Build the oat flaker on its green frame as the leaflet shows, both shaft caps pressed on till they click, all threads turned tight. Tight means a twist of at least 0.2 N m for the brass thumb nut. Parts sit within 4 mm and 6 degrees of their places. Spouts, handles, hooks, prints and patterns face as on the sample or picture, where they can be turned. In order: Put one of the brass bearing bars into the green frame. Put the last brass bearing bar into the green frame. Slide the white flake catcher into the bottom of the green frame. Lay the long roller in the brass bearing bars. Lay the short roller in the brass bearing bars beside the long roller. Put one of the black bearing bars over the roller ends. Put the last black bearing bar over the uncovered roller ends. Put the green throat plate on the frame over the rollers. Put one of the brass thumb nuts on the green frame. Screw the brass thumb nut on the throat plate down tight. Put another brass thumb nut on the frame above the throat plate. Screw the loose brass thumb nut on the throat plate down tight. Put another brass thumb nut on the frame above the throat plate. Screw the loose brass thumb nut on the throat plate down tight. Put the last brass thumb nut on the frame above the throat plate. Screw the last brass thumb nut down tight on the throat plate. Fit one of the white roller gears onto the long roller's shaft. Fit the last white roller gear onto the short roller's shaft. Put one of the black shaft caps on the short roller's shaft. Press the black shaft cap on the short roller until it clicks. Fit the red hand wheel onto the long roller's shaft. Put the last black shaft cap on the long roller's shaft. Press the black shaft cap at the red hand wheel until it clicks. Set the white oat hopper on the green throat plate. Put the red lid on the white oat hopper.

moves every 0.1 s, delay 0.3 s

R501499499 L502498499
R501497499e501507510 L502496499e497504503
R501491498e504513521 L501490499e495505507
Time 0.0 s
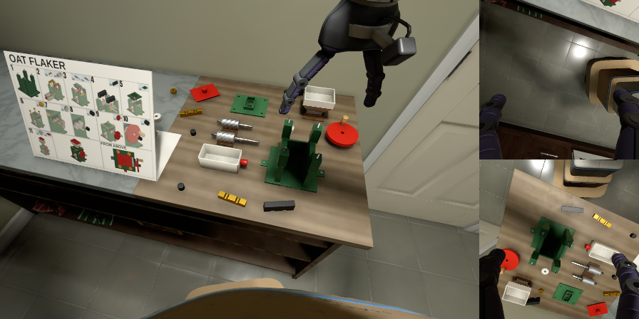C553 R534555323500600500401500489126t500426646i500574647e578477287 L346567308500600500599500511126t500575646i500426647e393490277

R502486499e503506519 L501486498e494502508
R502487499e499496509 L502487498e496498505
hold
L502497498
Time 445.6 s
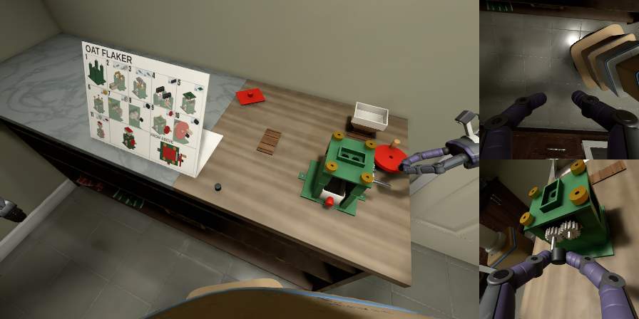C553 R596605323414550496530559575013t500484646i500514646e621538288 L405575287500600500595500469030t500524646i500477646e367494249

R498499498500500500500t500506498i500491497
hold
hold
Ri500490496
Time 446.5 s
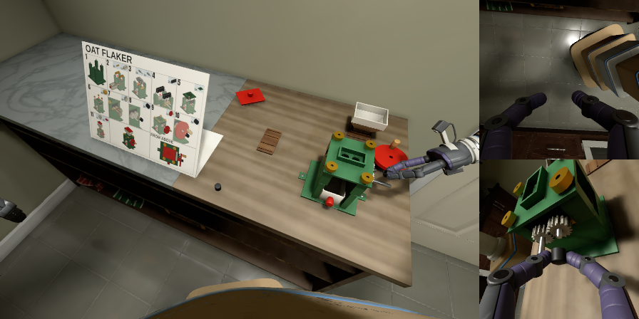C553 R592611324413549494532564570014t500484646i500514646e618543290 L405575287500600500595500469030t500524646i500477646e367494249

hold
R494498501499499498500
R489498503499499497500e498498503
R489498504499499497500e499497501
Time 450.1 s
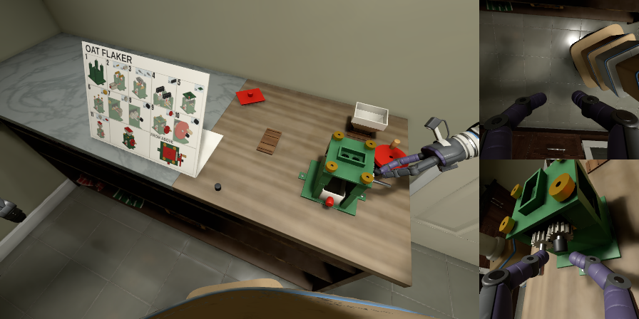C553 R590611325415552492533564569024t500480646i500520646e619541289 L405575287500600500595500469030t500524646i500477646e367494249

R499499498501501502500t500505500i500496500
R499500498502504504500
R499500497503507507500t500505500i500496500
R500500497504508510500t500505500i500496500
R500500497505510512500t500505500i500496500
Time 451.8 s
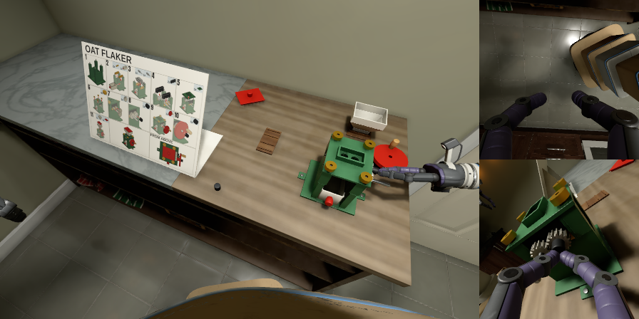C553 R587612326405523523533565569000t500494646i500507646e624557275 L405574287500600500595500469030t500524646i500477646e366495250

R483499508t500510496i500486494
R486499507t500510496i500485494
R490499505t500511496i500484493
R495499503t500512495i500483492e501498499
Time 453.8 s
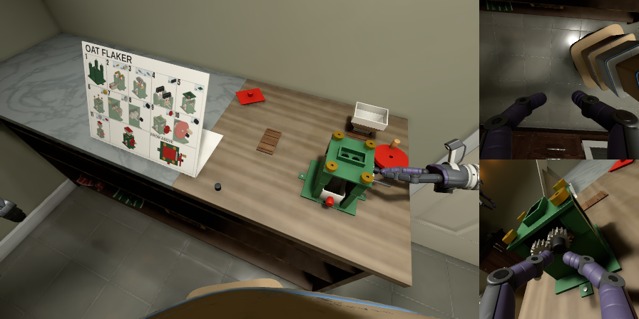C553 R590612325406523523533565569022t500480646i500518647e626556273 L405574287500600500595500469030t500524646i500477646e367494249

R494499501t500501500
R490499503i500499500
R489499503
R489498503t500501500
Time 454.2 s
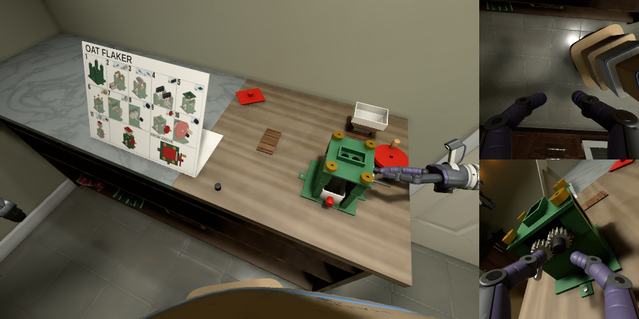C553 R589612325405523523533565569028t500478646i500522647e626556273 L405574287500600500595500469030t500524646i500477646e367494249

hold
hold
hold
Rt500504501i500494500
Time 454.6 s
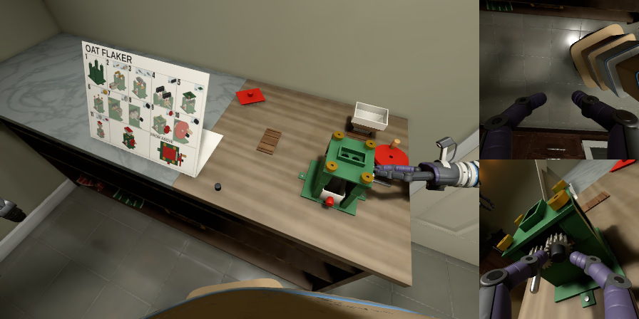C553 R586612327405523523533565569026t500479646i500521647e625558273 L405574287500600500595500469030t500524646i500477646e367494249

hold
Rt500505500i500494500
Rt500506500i500494500
Rt500503499i500497499
Rt500507497i500491496
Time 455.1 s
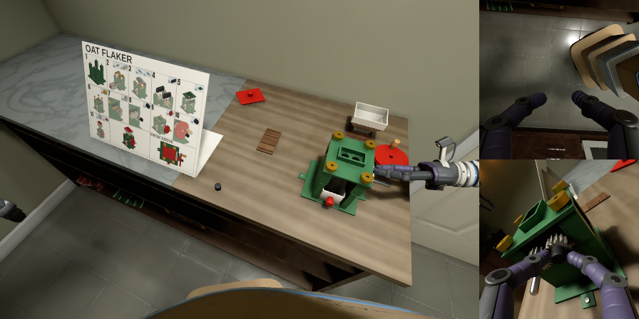C553 R586612327405523523533565569016t500483647i500516647e625558273 L405574287500600500595500469030t500524646i500477646e367494249

Rt500510495i500485493
Rt500512495i500483492
Ri500483493
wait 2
R500498497
R502498496
hold
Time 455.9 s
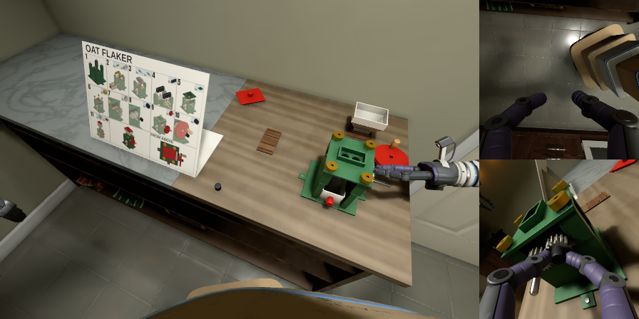C553 R586612327405523523533565569014t500484646i500514646e625558273 L405574287500600500595500469030t500524646i500477646e367494249

hold
hold
Rt500506498i500492497
Rt500500501i500499500
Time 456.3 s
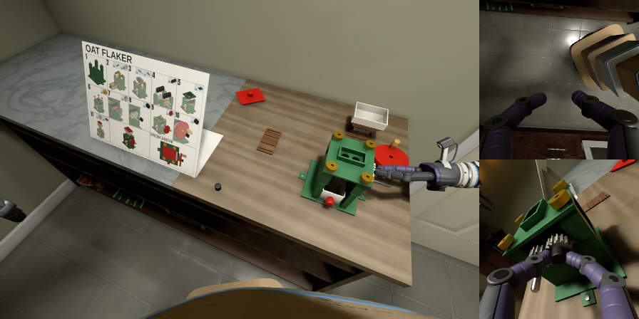C553 R586612326405523523533565569014t500484646i500514646e625558273 L405574287500600500595500469030t500524646i500477646e367494249

Rt500498500i500502500
Rt500496500i500504500
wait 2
Ri500502500
hold
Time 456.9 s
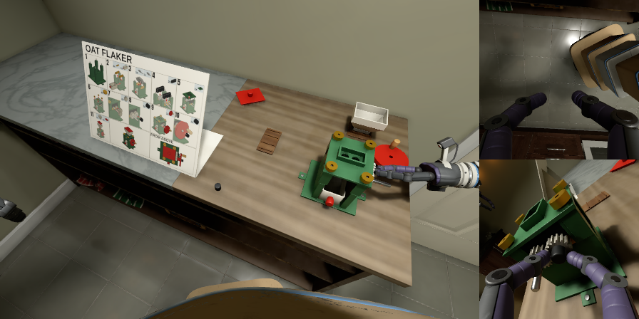C553 R586612326405523523533565569020t500481646i500517647e625558273 L405574287500600500595500469030t500524646i500477646e367494249

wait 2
R508497496502499499500t500489500i500511500
R517495493506499497500t500477500i500523500
R522487496516496491500t500467500i500533500
R520481502527493484500t500468499i500533499
R515477508534491480500i500523499
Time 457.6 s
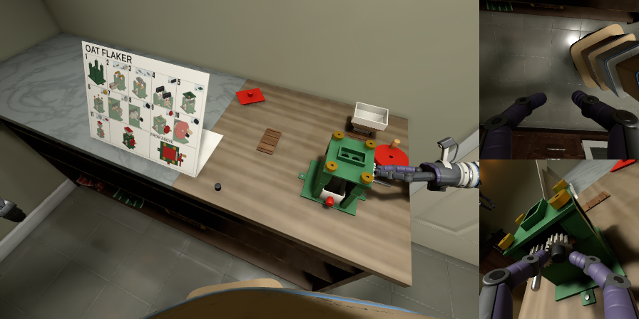C553 R588612326405523523533564570027t500478647i500522647e626557273 L405574287500600500595500469030t500524646i500477646e367494249

R510475511536489479500
R507475512535486478500
R506476511535485477500
R506478510534483477500
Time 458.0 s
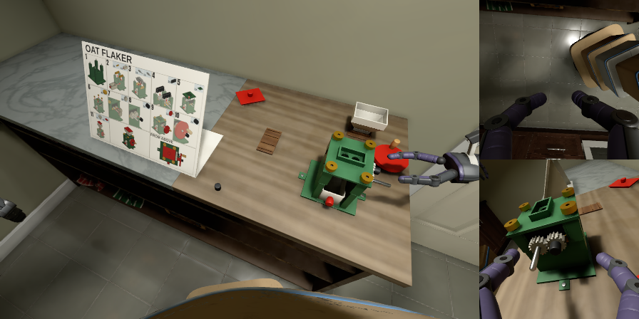C553 R596606327409534524535530589100t500441646i500557647e631548268 L405574287500600500595500469030t500524646i500477646e367494249

R506479509534481476500
R505480509532479477500
R505481509530478476500
R504481509529476476500
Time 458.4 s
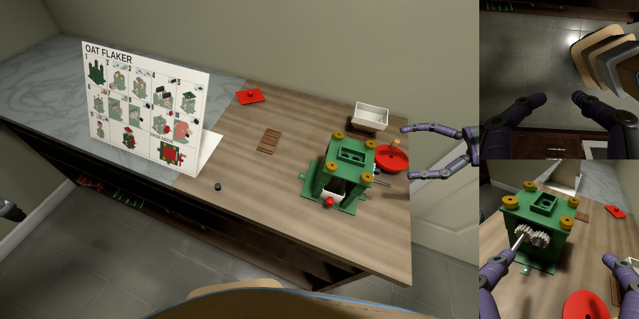C553 R600596333419552527510467594107t500438646i500561647e634538263 L405574287500600500595500469030t500524646i500477646e367494250

R504481509528474476500
R504482508526474476500
R505483509525472476500e496488511
R505484509523470476500e494484514
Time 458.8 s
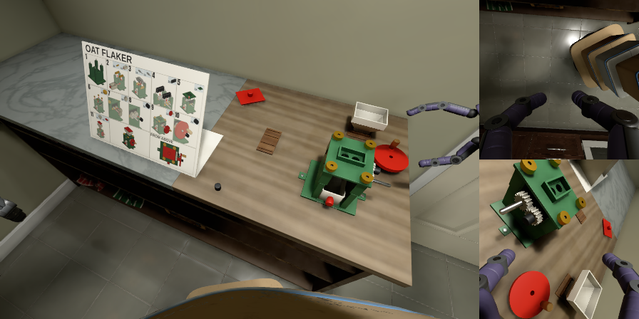C553 R603590336430566528471437572107t500438646i500562647e634535264 L405574287500600500595500469030t500524646i500477646e367494250

R506485511522470476500e493483514
R506488513521468475500e491481515
R507494513519467475500e491479514
R506502511517467476500e492482511
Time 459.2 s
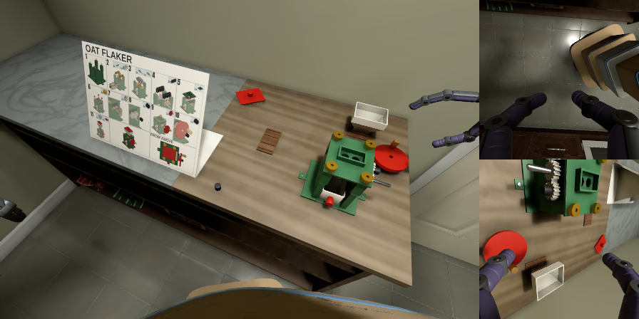C553 R606584340444578528428437528107t500438646i500562647e632530268 L405574287500600500595500469030t500524646i500477646e367494250

R505509508515465475500e493485509
R502514504513465476500e495492507
R500516502511465477500e496496506
R499518501510464477500e496497506
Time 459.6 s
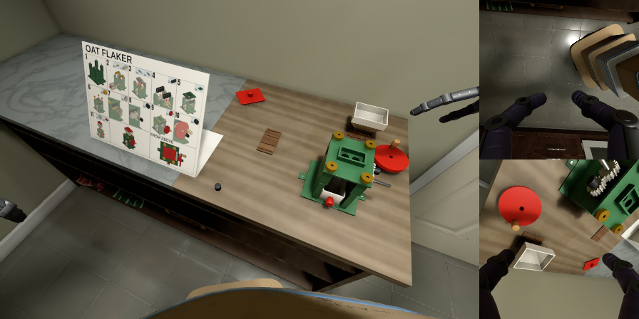C553 R610583346460587528409467474107t500438646i500562647e630523273 L405575287500600500595500469030t500524646i500477646e367494249

R499519500508463476500e495497508
R499519499506462476500e493500512
R498520499503462477500
R497521499501462477500
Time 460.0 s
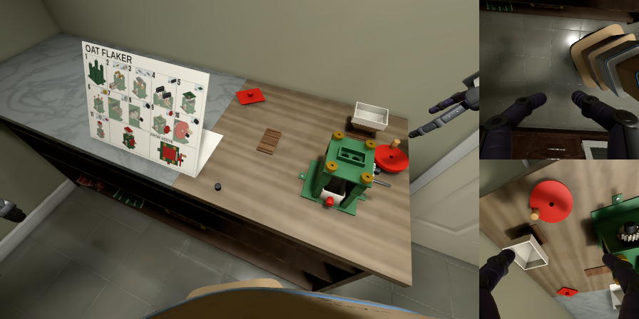C553 R611591348480594526435507424107t500438646i500562647e628520276 L405574287500600500595500469030t500524646i500477646e367494249

R498522499500462477500
R498523498498461478500
R498524498496462479500
R498526499495465481500e485508520
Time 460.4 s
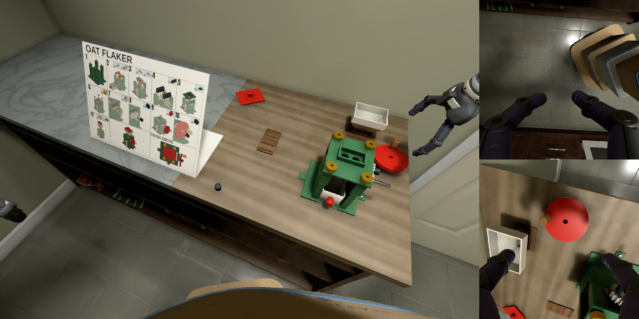C553 R611599348496597523483522404107t500438646i500562647e625520280 L405575287500600500595500469030t500524646i500477646e367494249

R498526499494468482500e485515520
R499520499495477487500
R499515498496484491500
R500507498498492495500
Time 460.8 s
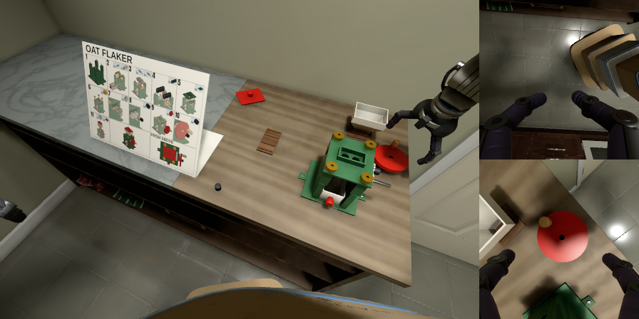C553 R611612348516597520546510412107t500438646i500562647e619523290 L405575287500600500595500469030t500524646i500477646e367494249

hold
R500499499500500500500
hold
hold
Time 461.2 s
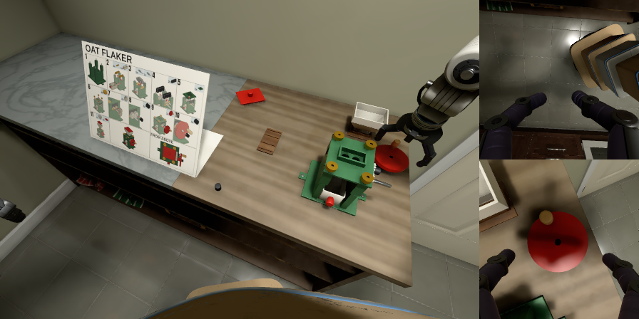C553 R611617348523595519564500423107t500438646i500562647e616525292 L405574287500600500595500469030t500524646i500477646e367494249

R501507501
R503516503
R505521503e497518505
R505521503
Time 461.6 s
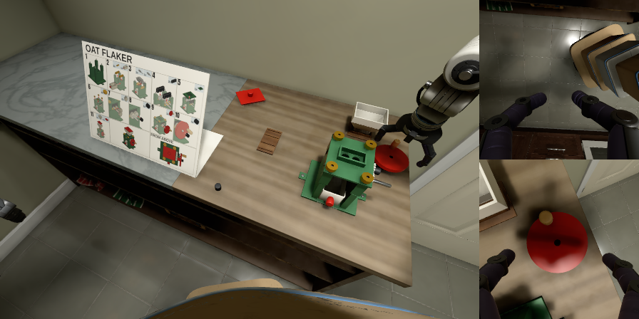C553 R611618348523595519564500423107t500438646i500562647e616526293 L405574287500600500595500469030t500524646i500477646e367494249

R505518502
R504513502
R502507500
hold
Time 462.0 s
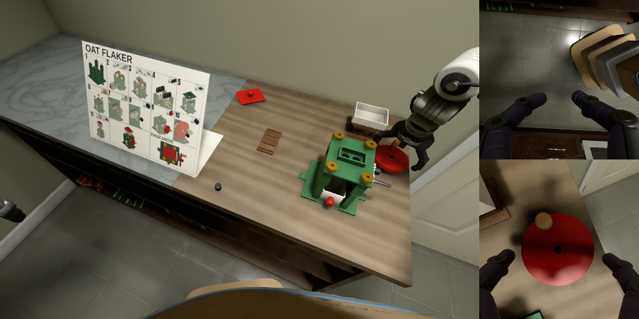C553 R613627350523596518564499423107t500438646i500562647e615532294 L405574287500600500595500469030t500524646i500477646e367494249

hold
hold
hold
Rt500508500i500495500
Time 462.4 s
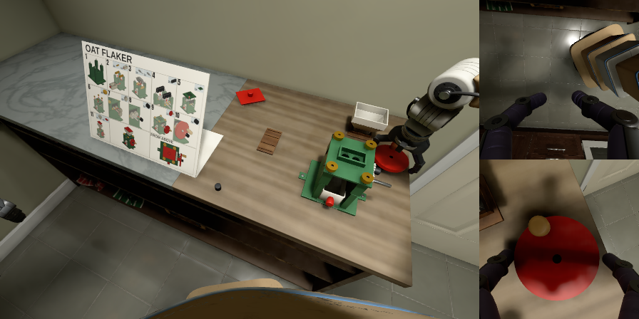C553 R614630350523595519564499423107t500438646i500562647e614533295 L405574287500600500595500469030t500524646i500477646e367494249

hold
Ri500495500
Rt500501500i500495500
Ri500495500
Rt500501500i500495500
Rt500503500i500495500
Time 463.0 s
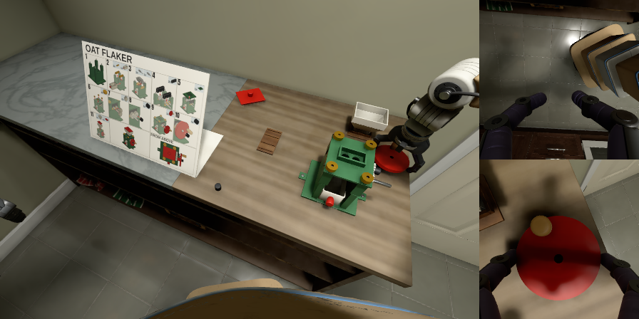C553 R614630350523595519564500423095t500445646i500556646e614533295 L405574287500600500595500469030t500524646i500477646e367494249

Rt500504500i500494500
Rt500505501i500491501
Rt500518500i500471498
Rt500532497i500453491
Rt500536495i500448487
R500497499t500538494i500447486
R499488499
R499478499500500501500t500538494
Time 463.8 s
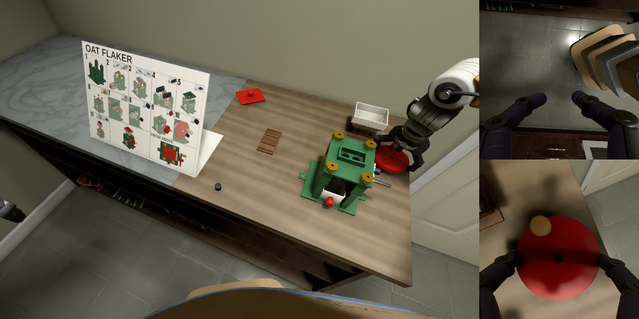C553 R614630350523595519564500423086t500447646i500549647e614533295 L405574287500600500595500469030t500524646i500477646e367494249

R500469499502504506500i500447485
R501464498503509511500
R501463498504513516500
R501465499504516519500
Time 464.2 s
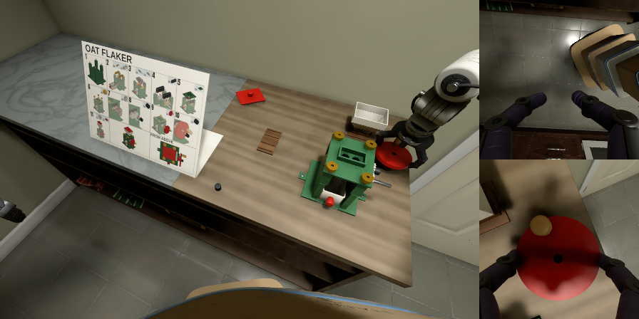C553 R614623350520596519562503422085t500448646i500549647e617530292 L405574287500600500595500469030t500524646i500477646e367494249

R502467499503518521500
R502469499501518522500
R501472498500517522500
R500473496499517522500
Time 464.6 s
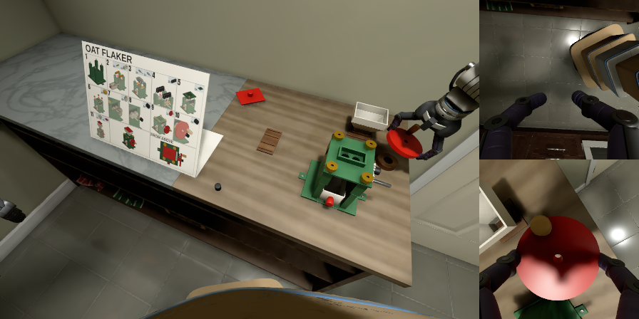C553 R614608350500597523540521411085t500448646i500549647e624526283 L405574287500600500595500469030t500524646i500477646e367494249

R500476493498516521500
R499479489496516521500
R498485484495516522500
R497492479494515522500
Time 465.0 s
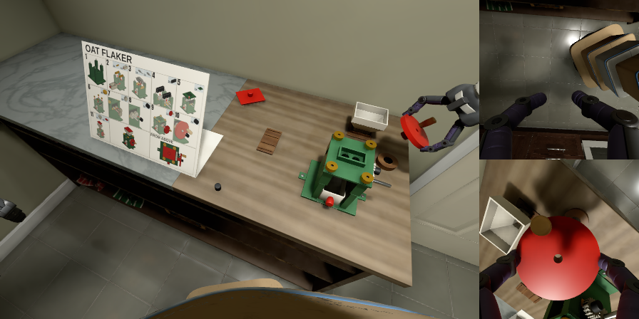C553 R614599350478594525513529405085t500448646i500549647e627526279 L405574287500600500595500469030t500524646i500477646e367494249

R497499477493515522500
R497504477491514523500
R497507478490513522500
R497509479489513522500
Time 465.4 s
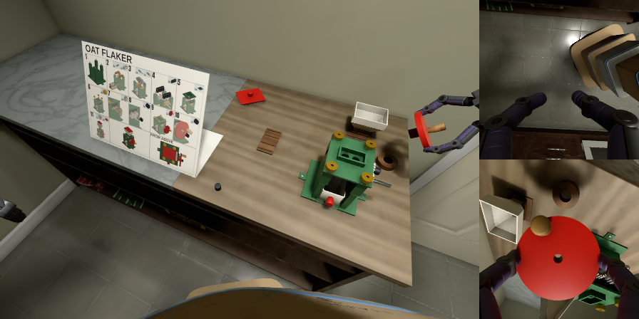C553 R613594343455585527482521404085t500448646i500549647e630527273 L405574287500600500595500469030t500524646i500477646e367494249

R496510479488511522500
R496510478487510522500
R496511478486510522500
R496511477486509522500e500511498
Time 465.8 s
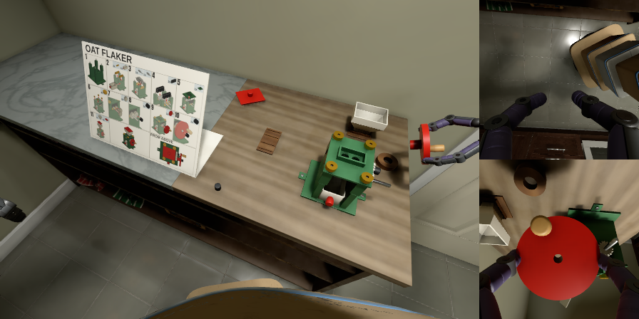C553 R611598334432568526459494409085t500448646i500549647e633533267 L405574287500600500595500469030t500524646i500477646e367494249

R496511476485508522500
R495511475484507521500
R495513474483505521500
R494514472483504521500
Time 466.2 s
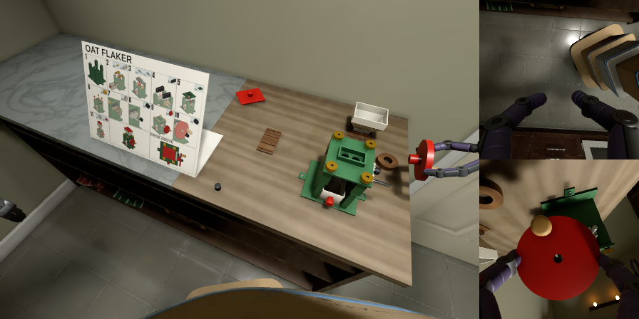C553 R609603325416549524455462419085t500448646i500550647e633537266 L405574287500600500595500469030t500524646i500477646e367494249

R492515472483503520500
R489514474485502517500
R484509484491501510500
R482504494496500505500
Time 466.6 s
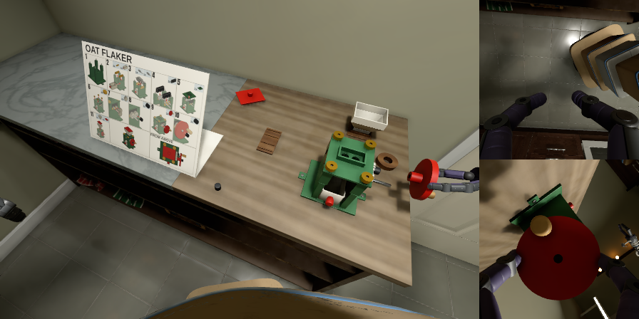C553 R606608314406527521466432435085t500448646i500550647e630548268 L405574287500600500595500469030t500524646i500477646e367494249

R487500499
hold
hold
hold
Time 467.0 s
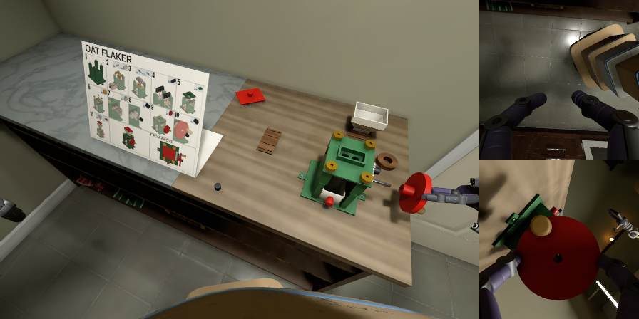C553 R600611310404519519473423442085t500448646i500549647e629553269 L405574287500600500595500469030t500524646i500477646e367494249

hold
R494498501
R490498503500501499500
R489499503
R491498502
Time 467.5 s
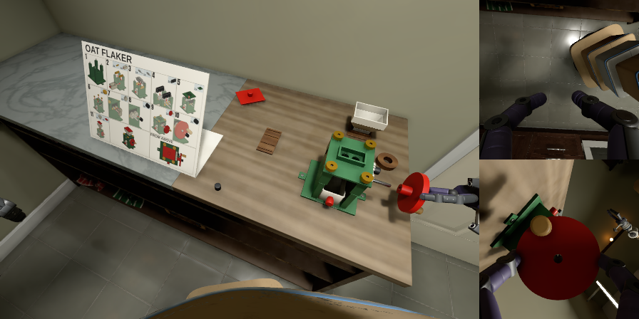C553 R600611310404519519473423442085t500448646i500549647e629553269 L405574287500600500595500469030t500524646i500477646e367494250

R493498501
R495498500
R496498500
R496498500
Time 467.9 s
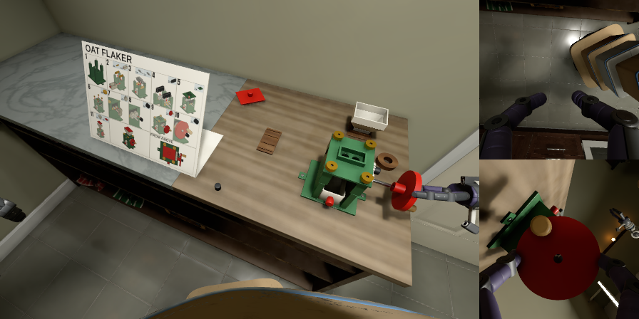C553 R597611312404520520472423442085t500448646i500549647e629553269 L405574287500600500595500469030t500524646i500477646e367494249

R495498500
R495498500
hold
R498498499
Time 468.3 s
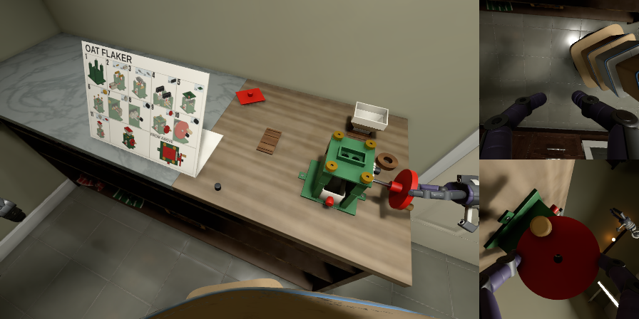C553 R595611313404520520472423442085t500448646i500550647e628554270 L405574287500600500595500469030t500524646i500477646e367494249

hold
hold
R492498502
R485498505
R481499507
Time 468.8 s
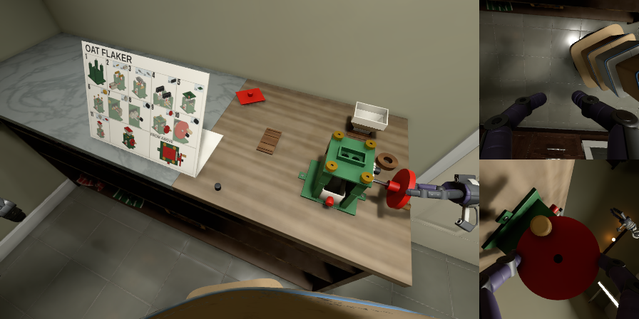C553 R594611313404520520472423442085t500448646i500549647e628554270 L405574287500600500595500469030t500524646i500477646e367494249

R482498506e495509502
R486498504e497507499
R491498502e498505498
R494498500
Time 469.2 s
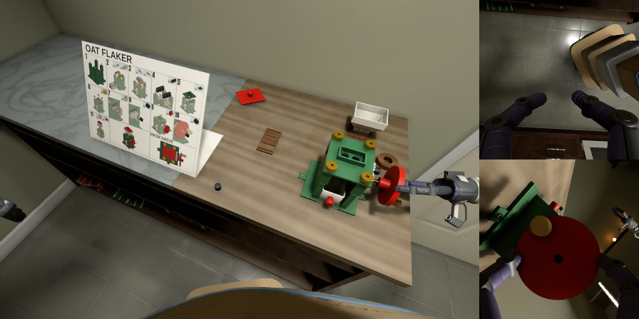C553 R589612316404520520472423442085t500448646i500550647e627556271 L405574287500600500595500469030t500524646i500477646e367494249

hold
hold
hold
hold
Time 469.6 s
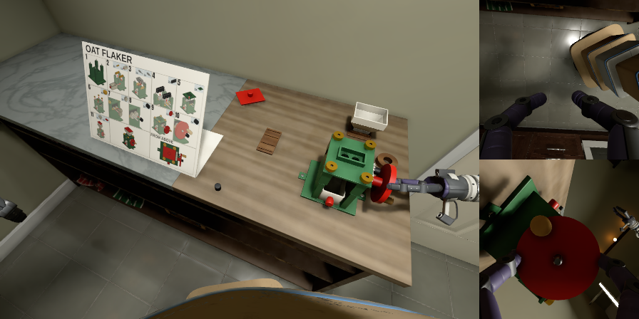C553 R586612317404520520472423442085t500448646i500549647e626559271 L405575287500600500595500469030t500524646i500477646e367494250

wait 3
Rt500520499i500472497
Rt500501500i500500501
Rt500498500i500502500
Rt500496500i500504500
Rt500491500i500509500
Ri500509500
R499498499t500496500i500505500
Rt500501500
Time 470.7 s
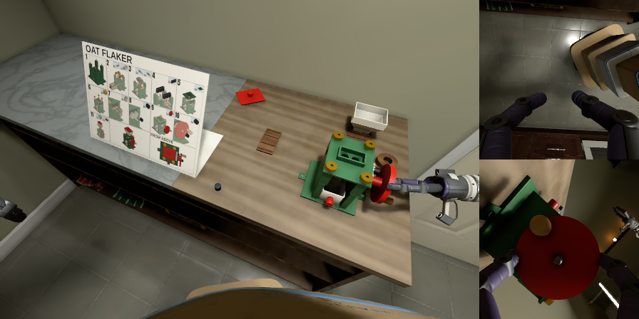C553 R586612317404520520472423442092t500444646i500552647e626559271 L405575287500600500595500469030t500524646i500477646e367494250

hold
hold
Rt500501500
hold
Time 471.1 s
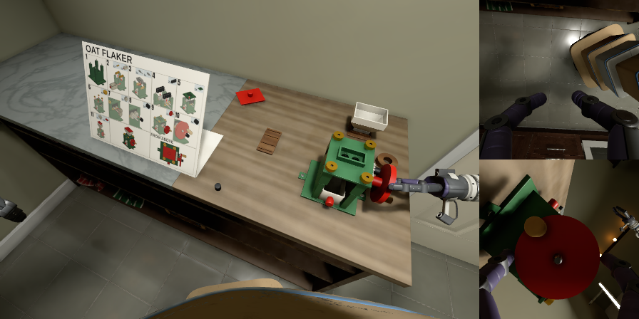C553 R586612317404520520472423442105t500438646i500560647e626559271 L405575287500600500595500469030t500524646i500477646e367494250

hold
hold
hold
hold
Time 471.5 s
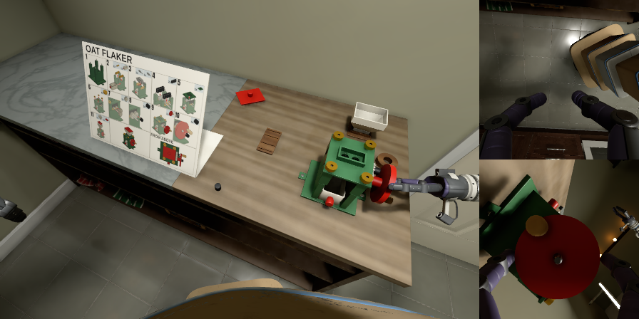C553 R586612317404520520472423442103t500440646i500560647e626559271 L405575287500600500595500469030t500524646i500477646e367494250

hold
hold
R500498498
R509498496
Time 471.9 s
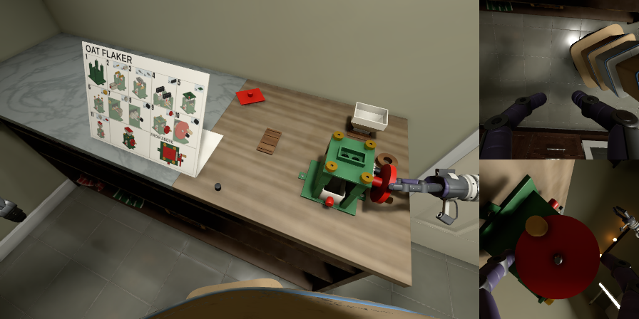C553 R586612317404520520472423442103t500440646i500560647e626559271 L405575287500600500595500469030t500524646i500477646e367494250

R519497492
R523496490
R520497491
R512498494
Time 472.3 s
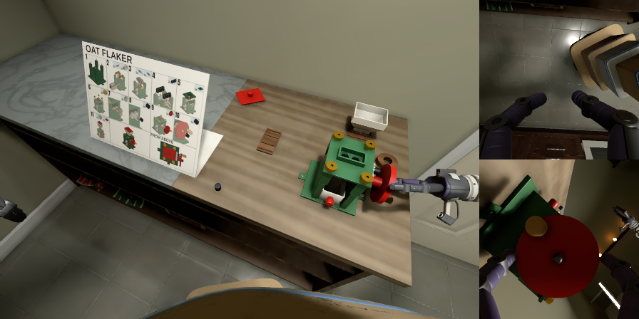C553 R588612316404520520472423442103t500440646i500560647e628556270 L405575287500600500595500469030t500524646i500477646e367494250

hold
hold
hold
hold
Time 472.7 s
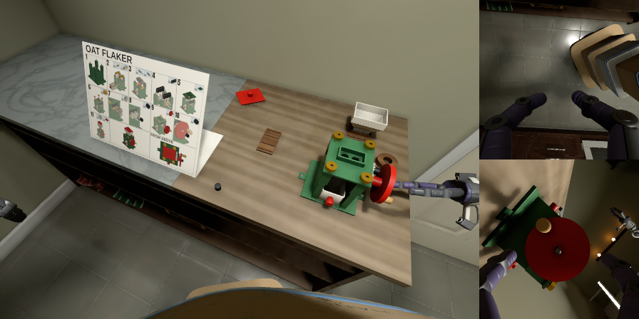C553 R595611314404519520473423442103t500440646i500560647e629553269 L405575287500600500595500469030t500524646i500477646e367494250

hold
hold
R499487498t500512500i500489499
R499476499
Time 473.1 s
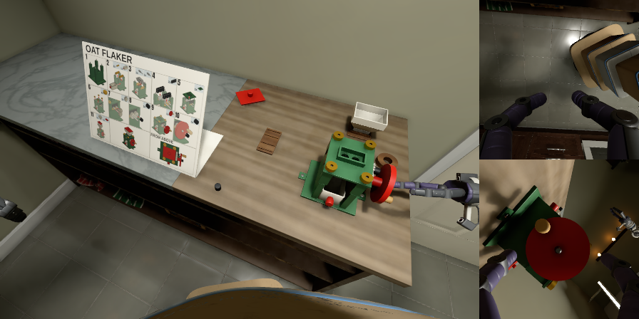C553 R595611314404520520472423442103t500440646i500560647e629553269 L405575287500600500595500469030t500524646i500477646e367494250

R499468499t500510500i500489500
R496465501501499499500t500505500i500488500e508485488
R488469514502499496500t500503500i500487500e504495493
R479473527503499493500t500504500i500488500e500506499
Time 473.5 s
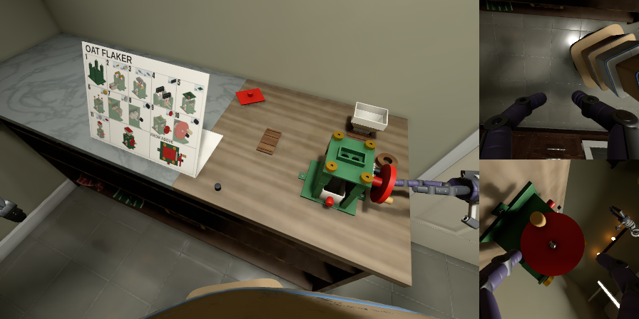C553 R595605314404520520472423442084t500450646i500550646e631549266 L405575287500600500595500469030t500524646i500477646e367494250

R471478539505498491500t500507500i500488500e496507506
R468481547507498488500t500508500i500488500e495500514
R465483551508497486500t500511500i500488500e490493525
R464484551508497485500t500512500i500490500e486490535
